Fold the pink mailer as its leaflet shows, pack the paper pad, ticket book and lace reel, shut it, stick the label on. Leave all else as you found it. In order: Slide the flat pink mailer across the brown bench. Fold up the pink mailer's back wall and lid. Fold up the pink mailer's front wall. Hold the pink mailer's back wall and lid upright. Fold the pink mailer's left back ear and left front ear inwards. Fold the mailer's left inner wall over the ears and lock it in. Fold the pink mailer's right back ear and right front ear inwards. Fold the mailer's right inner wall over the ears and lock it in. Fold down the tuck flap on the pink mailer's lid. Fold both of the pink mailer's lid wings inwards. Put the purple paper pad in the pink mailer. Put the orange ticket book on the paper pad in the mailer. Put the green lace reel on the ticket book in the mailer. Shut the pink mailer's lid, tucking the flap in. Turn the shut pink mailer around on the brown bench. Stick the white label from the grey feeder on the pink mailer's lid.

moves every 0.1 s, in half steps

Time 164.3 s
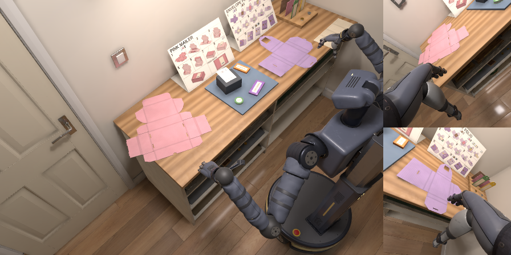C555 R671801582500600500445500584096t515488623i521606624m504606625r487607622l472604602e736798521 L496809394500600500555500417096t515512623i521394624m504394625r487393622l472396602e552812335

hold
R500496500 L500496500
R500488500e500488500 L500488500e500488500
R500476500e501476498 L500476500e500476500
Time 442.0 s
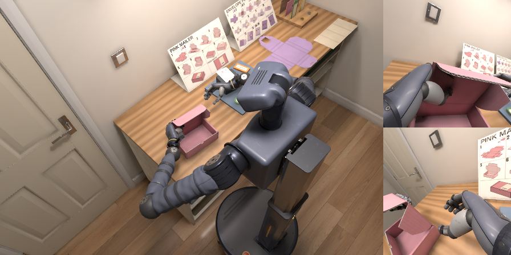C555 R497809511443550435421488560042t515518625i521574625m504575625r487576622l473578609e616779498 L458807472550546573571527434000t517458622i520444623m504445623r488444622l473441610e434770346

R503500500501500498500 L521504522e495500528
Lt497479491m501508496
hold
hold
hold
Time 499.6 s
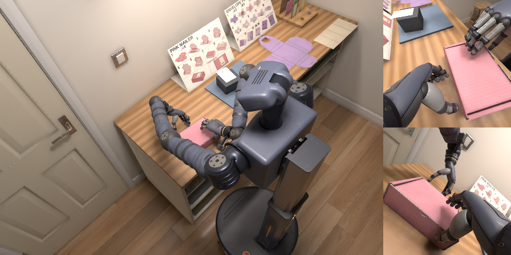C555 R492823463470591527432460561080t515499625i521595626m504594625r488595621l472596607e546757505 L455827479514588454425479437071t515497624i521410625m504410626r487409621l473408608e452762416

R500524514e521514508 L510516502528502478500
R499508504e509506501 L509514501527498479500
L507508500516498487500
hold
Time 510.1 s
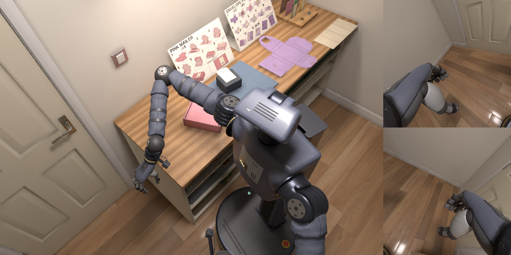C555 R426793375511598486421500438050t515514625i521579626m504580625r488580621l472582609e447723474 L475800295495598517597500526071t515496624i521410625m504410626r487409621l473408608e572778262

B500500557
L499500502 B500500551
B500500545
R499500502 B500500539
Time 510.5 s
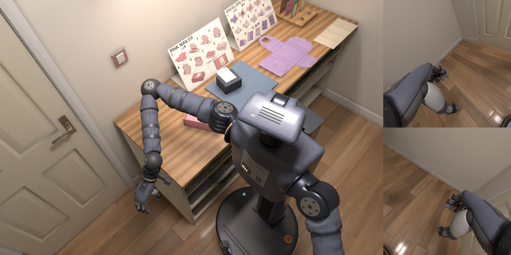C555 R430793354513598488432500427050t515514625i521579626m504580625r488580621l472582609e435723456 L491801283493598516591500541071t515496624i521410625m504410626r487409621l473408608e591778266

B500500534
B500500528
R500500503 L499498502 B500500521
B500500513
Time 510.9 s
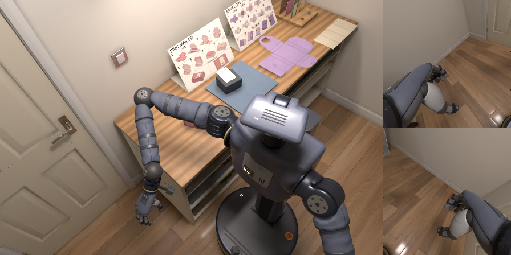C555 R433793344514598489439500421050t515514625i521579626m504580625r488580621l472582609e429723445 L500800278491598515587500549071t515496624i521410625m504410626r487409621l473408608e601778269

L498500503 B500500506
R499498502 B496500502
B487500500
B473500500
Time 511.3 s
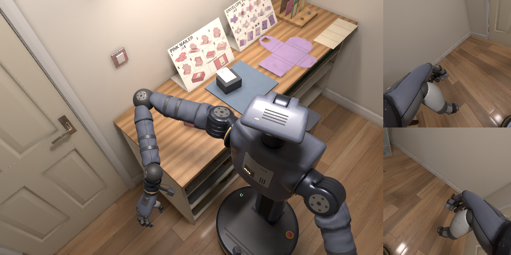C555 R434793343515598490440501420050t515514625i521579626m504580625r488580621l472582609e430723446 L502801278492598515587500550071t515496624i521410625m504410626r487409621l473408608e604778272

R505496506 L507496505 B460500500
B450500500
B443500499
B438500500
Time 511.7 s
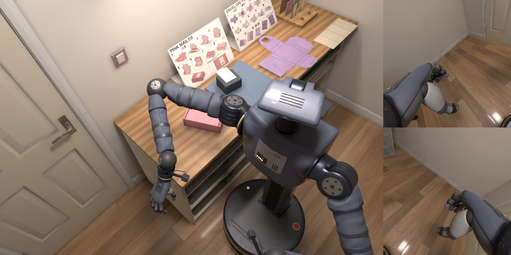C555 R449793358514598489440500420050t515514625i521579626m504580625r488580621l472582609e445723460 L517800293491598515587500550071t515496624i521410625m504410626r487409621l473408608e618778286

B437500500
B439500500
B444500500
B452500500
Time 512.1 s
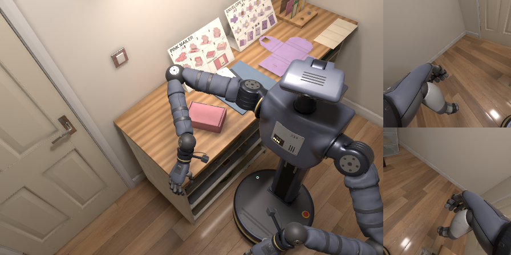C555 R468793377514598489440500420050t515514625i521579626m504580625r488580621l472582609e463723479 L536800312491598515587500550071t515496624i521410625m504410626r487409621l473408608e637778304

B463500500
B475500500
B488500500
B498500497
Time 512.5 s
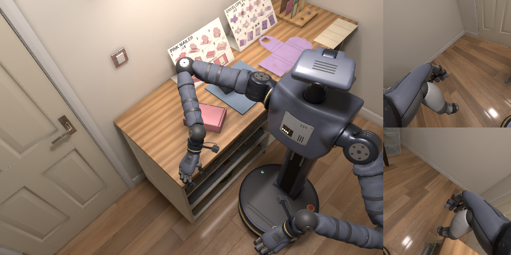C555 R477793386514598489440500420050t515514625i521579626m504580625r488580621l472582609e472723487 L544800321491599515587500550071t515496624i521410625m504410626r487409621l473408608e646778313

B501500490
B501500481
B500500473
L501496506 B500500465
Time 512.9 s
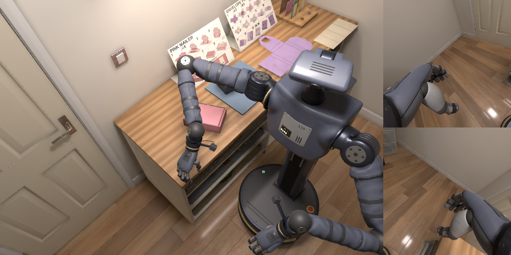C555 R474793391514598489436500423050t515514625i521579626m504580625r488580621l472582609e474723493 L538801322492598516589500545071t515496624i521410625m504410626r487409621l473408608e639778310

B499500457
R499500502 L497500500 B500500450
B500500444
B500500439
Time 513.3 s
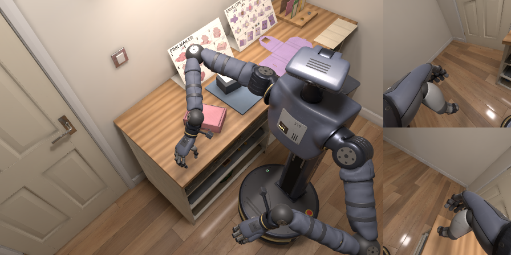C555 R470793410512598487425500433050t515514625i521579626m504580625r488580621l472582609e485723511 L523800333494598517595500532071t515496624i521410625m504410626r487409621l473408608e622778306

R500500503 B500500433
B500500428
R502500501500502500500 L499500502500502500500 B500500424
L499500502 B500500422
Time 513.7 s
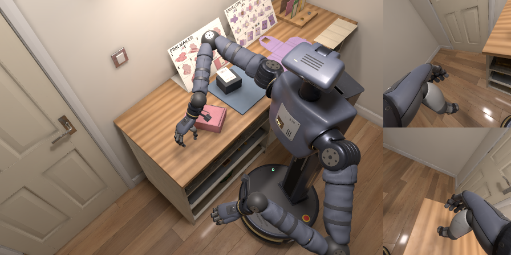C555 R469793438509598485413500451050t515514625i521579626m504580625r488580621l472582609e505723533 L505800352498598517599500511071t515496624i521410625m504410626r487409621l473408608e595778304

R500500500 B500500419
B500500417
B500500416
B500500416
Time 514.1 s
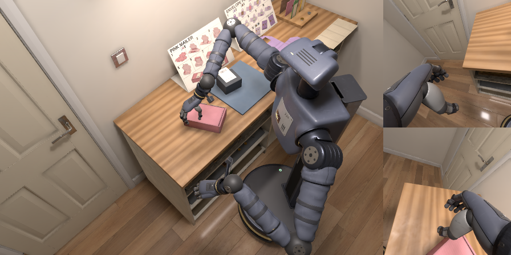C555 R475793470505598483403500474050t515514625i521579626m504580625r488580621l472582609e534723553 L488800378503598517599500486071t515496624i521410625m504410626r487409621l473408608e564778310

B500500417
B500500419
B500500422
B500500426
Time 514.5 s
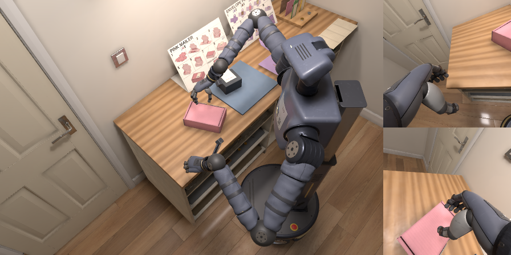C555 R488793500501598482400500498050t515514625i521579626m504580625r488580621l472582609e566723566 L479800406507598516593500462071t515496624i521410625m504410626r487409621l473408608e536778322

B500500430
B500500435
B500500441
B500500447
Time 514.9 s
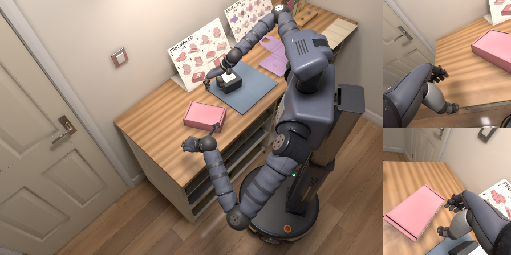C555 R505793520497598482402500518050t515514625i521579626m504580625r488580621l472582609e593723570 L477800431510598514583500445071t515496624i521410625m504410626r487409621l473408608e517778337

L500500497 B500500454
B500500461
R498500499 B500500469
B500500476
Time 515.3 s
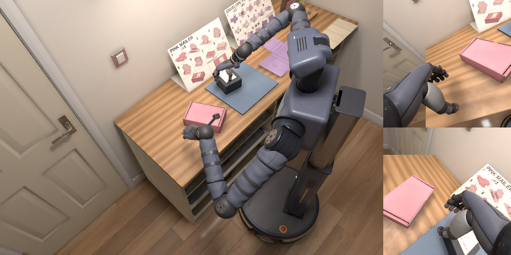C555 R516793531495598483405500530050t515514625i521579626m504580625r488580621l472582609e610723570 L478800445511598513576500435071t515496624i521410625m504410626r487409621l473408608e506778347

L500500497 B500500485
R498500496500498500500 L501500496500498500500 B500500493
hold
hold
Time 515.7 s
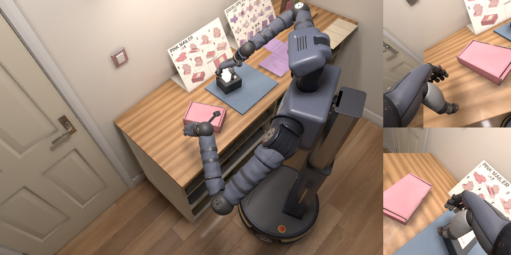C555 R519793533494598483405500532050t515514625i521579626m504580625r488580621l472582609e614723570 L479800448512598513575500433071t515496624i521410625m504410626r487409621l473408608e504778350

R500498500
hold
hold
hold
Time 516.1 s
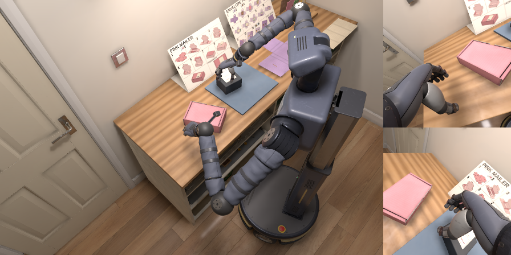C555 R519793533494598483405500532050t515514625i521579626m504580625r488580621l472582609e614723570 L479800448512598513575500434071t515496624i521410625m504410626r487409621l473408608e504778350

Ri500501500
Rt500495501i499507501m500491496r500496499l500499500
Rt500486501i497512501m501474483r500482491l502487499
Rt501482500i496520499m502467464r502463470l505465487
Rt501482498i496519497m502477458r502466453l506459466
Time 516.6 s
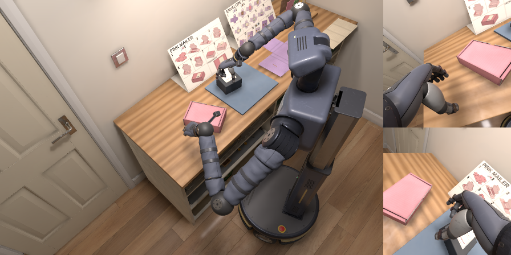C555 R519793533494598483405500532059t515498625i517597626m505548597r488549600l476555601e614723570 L479800448512598513575500434071t515496624i521410625m504410626r487409621l473408608e504778350

Rt500487497i497512497m501492473r502482461l504474455
Ri499505498m500498489r501497477l501492469
Rt500496499m500499494
Ri500501500r500501496l501500498
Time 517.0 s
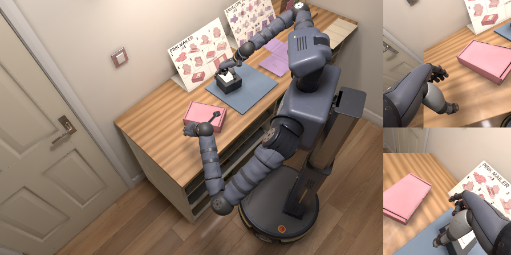C555 R519793533494598483405500532072t515488623i516605623m506544576r490540568l478538563e614723570 L479800448512598513575500434071t515496624i521410625m504410626r487409621l473408608e504778350

Rl501500498
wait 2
Rl500500499
hold
Rl500501499
hold
R500500510494504498500t500508502i499486502
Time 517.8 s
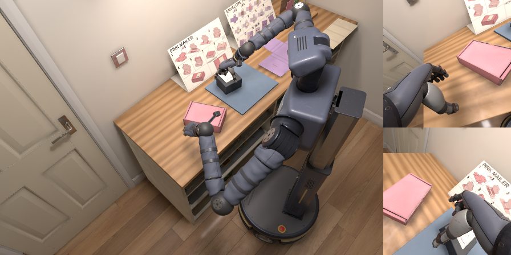C555 R519793533494598483405500532072t515488623i516606624m506543574r490540566l479539560e614723570 L479800448512598513575500434071t515496624i521410625m504410626r487409621l473408608e504778350

R499500529485514494500t500512502i499483502
R499500543479520492500t500512501i500485501
R498502548476522493500t500511500i500490500
R498502548476522493500t499509500i500490500
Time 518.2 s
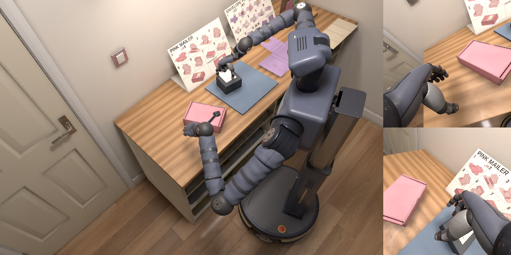C555 R519793540496595470410510543048t515502625i515586626m506543574r490540566l479539560e617723570 L479800448512598513575500434071t515496624i521410625m504410626r487409621l473408608e504778350

R501502547477522491500t500510500i500490500
R501502547477522491500t500510500i500489500
R500502546477522491500t500509500i500489500
R500502546477522491500t500509500i500494500 L500502507497508500500
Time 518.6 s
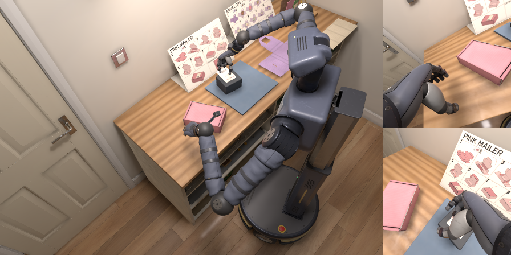C555 R519793550496589454419524554029t515514625i515573626m506543574r490540566l479539560e618724569 L479800448512598513575500434071t515496624i521410625m504410626r487409621l473408608e504778350

R500502546477522491500t500509500i500495500 L501506520496522502500
R500504546476522493500t500502499i500497499 L502508528494532501500
R501504547476522493500t500503499i500493499m500500499r500500499l500500499 L503510531493536500500
R501504547477522491500t500503500i500499500m500501500r500500499e490496500 L503510534494536501500
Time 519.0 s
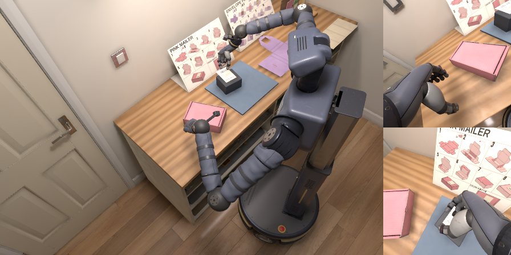C555 R519794559492579439431539561020t515520624i515567625m506543574r490540566l479539560e618725570 L479802453513599506559497420071t515496624i521410625m504410626r487409621l473408608e500778355

R501502544477522491500t500503500i500498500 L504510532494536501500
R501502544477522491500t501509498i501493498m500500498r500500498l500500498 L503508531494536501500
R501504544477522491500t500501500i500500499m500500501r500500501l500500501 L501508530493536503500
R501504544477522491500t499501500i499504500m500500501 L503510531493536503500
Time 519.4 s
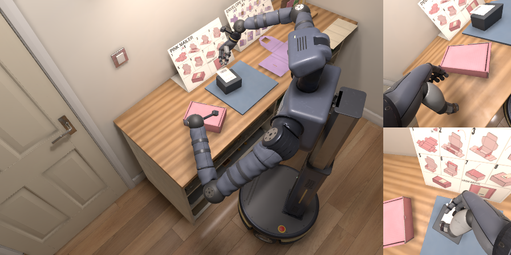C555 R518794569486568428444554563011t516527623i516562624m506544573r490540565l478539558e615726570 L480804460512599498535494407071t515496624i521410625m504410626r487409621l473408608e496777363

R502504546477522491500t499498501i499506501 L504510532493534500500
R502504546477522491500 L505510531493534500500
R501504544476522493500 L503508531494536501500
R499514543479520492500 L503506524496528502500
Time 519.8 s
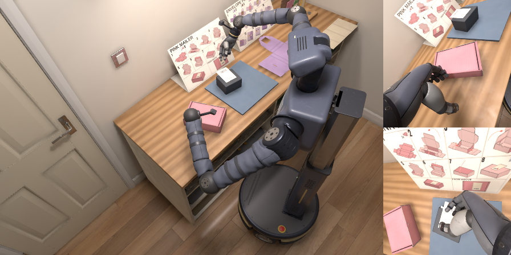C555 R518794578477555420458569560016t515525624i515568625m506544574r490540566l478539560e611728570 L480806466510599490510489401071t515496624i521410625m504410626r487409621l473408608e493776372

R499536540483518493500
R496560534488512496500 L502502501500502500500
R493580524494506498500 L498500499500500500500
R492572514e461530493
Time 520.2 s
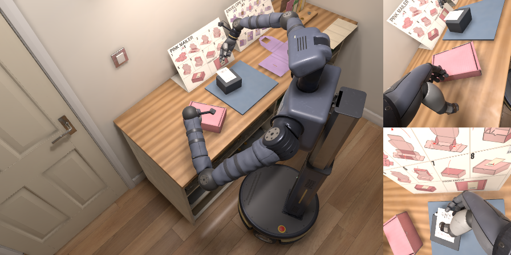C555 R517806586472548417466576556016t515525624i515568625m506544574r490540566l478539560e602735569 L481807468509599488504488401071t515496624i521410625m504410626r487409621l473408608e492776375

R495536507e478512497
R499506502
R501498498
hold
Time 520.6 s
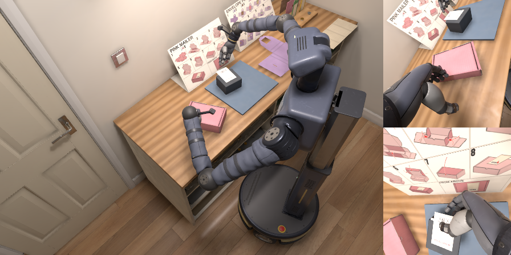C555 R517810586471548417466576556016t515525624i515568625m506544574r490540566l478539560e599737569 L481807468509599488504488401071t515496624i521410625m504410626r487409621l473408608e492776375

hold
R499526502 L500500500
R501548498e492532494
R508544486e507528497
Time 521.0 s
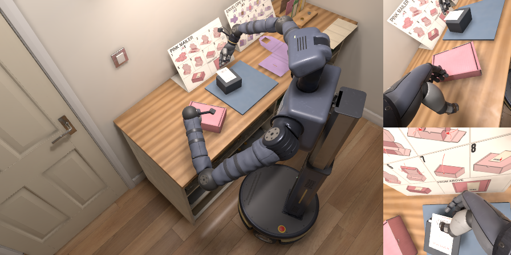C555 R517815586471549417466576556016t515525624i515568625m506544574r490540566l478539560e598740568 L481807468509599488504488401071t515496624i521410625m504410626r487409621l473408608e492776375

R514526476
R516510474
R515502479
R506500487
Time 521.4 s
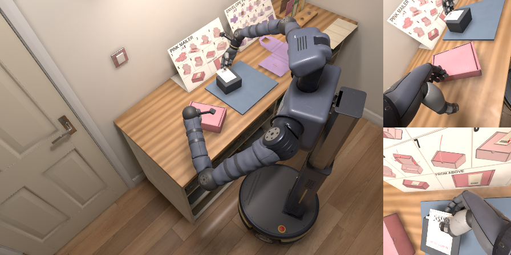C555 R519819581471549417466576556016t515525624i515568625m506544574r490540566l478539560e603741569 L481807468509599488504488401071t515496624i521410625m504410626r487409621l473408608e492776375

hold
hold
Rt500505500i500497500
Rt500506500
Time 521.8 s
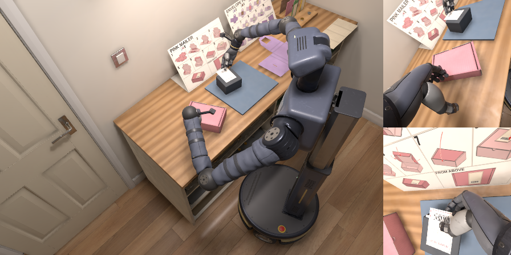C555 R520819581471549417466576556015t515526624i515567625m506544574r490540566l478539560e603740569 L481807468509599488504488401071t515496624i521410625m504410626r487409621l473408608e492776375

Ri500496500
Rt500504500i500496500
Rt500504500i500496500
Rt500504500i500496500
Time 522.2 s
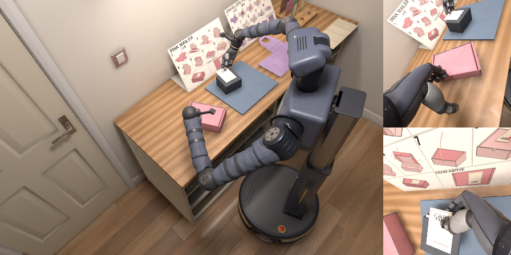C555 R520819581471549417466576556006t515532624i515563625m506544574r490540566l478539560e603740569 L481807468509599488504488401071t515496624i521410625m504410626r487409621l473408608e492776375

Rt500504500i500496500
Rt500504500i500496500
Rt500504500i501496500
Rt500505500i501496500
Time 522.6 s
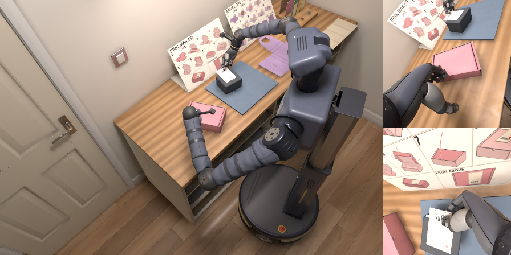C555 R520819581471549417466576556000t515537624i516558625m506544574r490540566l478539560e603740569 L481807468509599488504488401071t515496624i521410625m504410626r487409621l473408608e492776375

Rt500505500i501496500
Rt500505500i499500500
Rt501507498i501494498m500500499r500500499l501500499
Rt501513494i502486494m500500497r500500497l501500497
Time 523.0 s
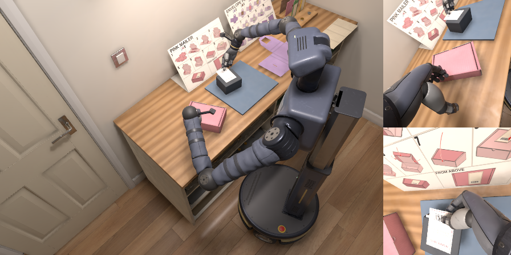C555 R520819581471549417466576556000t515540625i516557626m506544574r490540566l478539560e603740569 L481807468509599488504488401071t515496624i521410625m504410626r487409621l473408608e492776375

Rt502518492i504481492
Rt501519491i503482492m500500497r500500497l501500497
Rt500520491i501482492m500500497r500500497l501500497
R499502502m500500497r500500497
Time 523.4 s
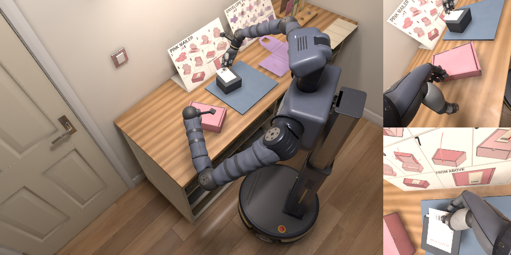C555 R520819581471548417466576556000t517541624i518553624m506544570r490540562l479539556e603740569 L481807468509599488504488401071t515496624i521410625m504410626r487409621l473408608e492776375

Rm500500497r500500497l500500498
Ri499484492m500500497r500501497l500500498
Rm500500497l500500498
hold
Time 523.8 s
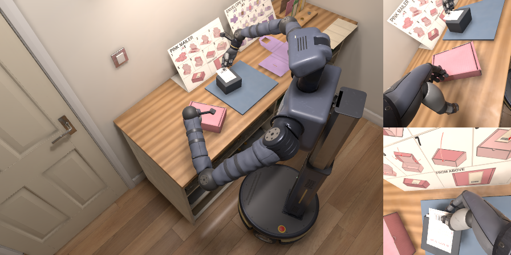C555 R519819581471548417466576556000t516541624i517553624m506544566r490541559l479539553e603740569 L481807468509599488504488401071t515496624i521410625m504410626r487409621l473408608e492776375

Rt502519492m500500497r500501498l500501498
hold
hold
Rt501519492m500501499r499501499l500501499
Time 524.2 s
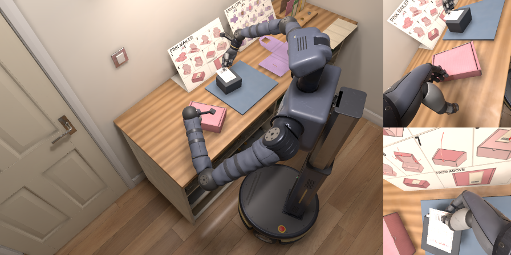C555 R519819581471548417466576556000t516541624i517553624m506544563r490542557l478540551e603740569 L481807468509599488504488401071t515496624i521410625m504410626r487409621l473408608e492776375

hold
R502500501
R502490501
R503480500
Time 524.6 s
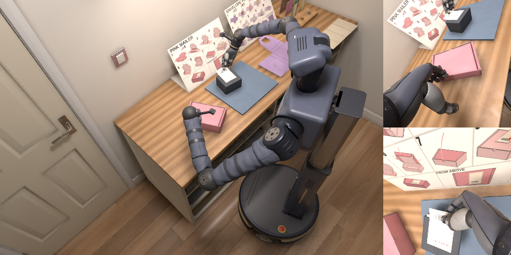C555 R519818581472548417466576556000t516542624i517552624m506545563r490542556l478541551e603740569 L481807468509599488504488401071t515496624i521410625m504410626r487409621l473408608e492776375

R503474500
R504470501
R505460496
R508450489t502513495i501492497r500501499l500501500
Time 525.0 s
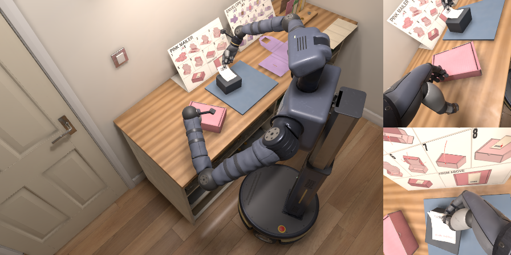C555 R520811580471549418467576556000t515542623i517552624m506545563r490542556l478541551e607737570 L481807468509599488504488401071t515496624i521410625m504410626r487409621l473408608e492776375

R509444484t502507497i501497499
R509444484
R508444486e526474501
R508450489
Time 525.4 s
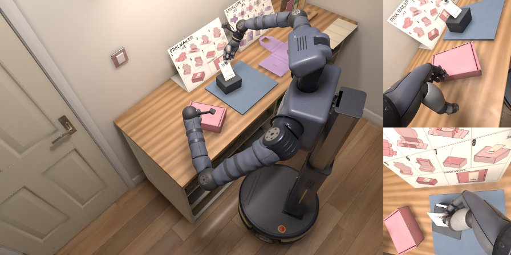C555 R522799577471549418467575557000t515542623i517553624m506545563r490543555l478542551e614731570 L481807468509599488504488401071t515496624i521410625m504410626r487409621l473408608e492776375

R506468492
hold
hold
hold
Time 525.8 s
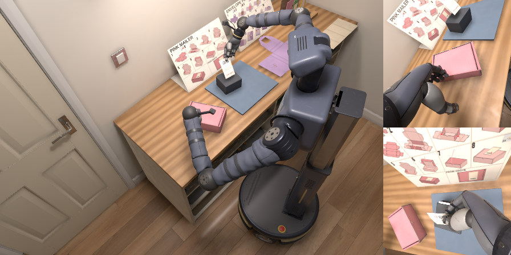C555 R523795576471549418466576556000t515542623i517553624m506545563r490543555l478542551e616730570 L481807468509599488504488401071t515496624i521410625m504410626r487409621l473408608e492776375

R486498471498510499500
R474494443497520498500
R470494431498524496500
R470494431498526496500
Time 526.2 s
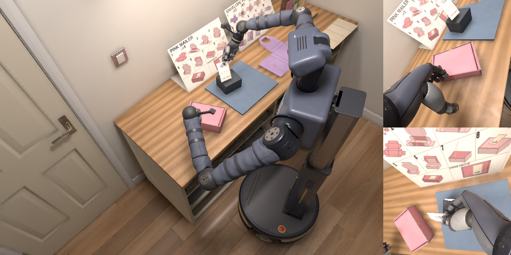C555 R518795567463548421475577559000t515542623i517553624m506545563r490543555l478542551e618729570 L481807468509599488504488401071t515496624i521410625m504410626r487409621l473408608e492776375

R468496431498526496500e496486499
R469498432498526496500e490482500
R469500432497524498500e480482501
R470502431497526498500
